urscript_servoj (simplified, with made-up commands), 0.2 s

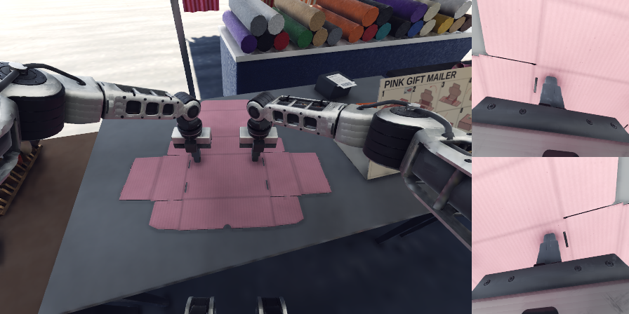R joints 72 11 -94 56 79 -73 48, 532 -66 15, 2 0 -100, 0 -100 0, 0. L joints 85 17 -121 63 102 -60 44, 528 133 15, -1 1 -100, 0 -100 -1, 0. Torso joints 425. Base. Head 0 50. Camera 114 0 513, 64 0 -77, 0 -100 0
right: servoj([1.2575, 0.1868, -1.6488, 0.9838, 1.3746, -1.2792, 0.8389])
right: rq_move(255)
left: servoj([1.4912, 0.2898, -2.1115, 1.0952, 1.7764, -1.0516, 0.7730])
left: rq_move(255)
set_torso([0.425])
set_base([0.000, 0.000, 0.0000])
set_head([0.0009, 0.8741])

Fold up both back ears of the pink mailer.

right: servoj([1.2572, 0.1978, -1.6466, 1.0047, 1.3798, -1.2926, 0.8565])
left: servoj([1.4883, 0.2933, -2.1050, 1.0907, 1.7765, -1.0481, 0.7502])
set_torso([0.424])
set_base([0.000, 0.000, -0.0001])
